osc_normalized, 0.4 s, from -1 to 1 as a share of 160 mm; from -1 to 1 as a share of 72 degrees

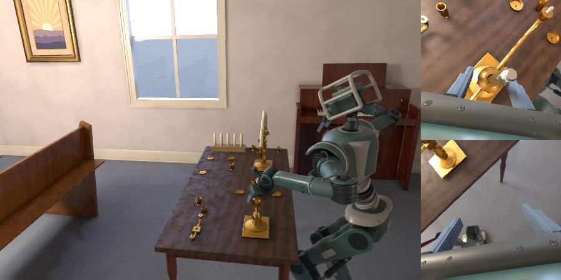R 308 -397 281, 41 0 -91, 1 -100 0, 110. L 280 402 157, 49 -29 -82, -50 -86 1, 62. Base. Camera -429 1533 930, 61 -71 -34, -76 -64 -3

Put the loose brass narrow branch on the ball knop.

[0.000, 0.000, 0.000, 0.000, 0.000, 0.000, -1.00, -0.024, 0.013, 0.033, 0.000, 0.005, -0.011, -0.12, 0.000, 0.000, 0.000]
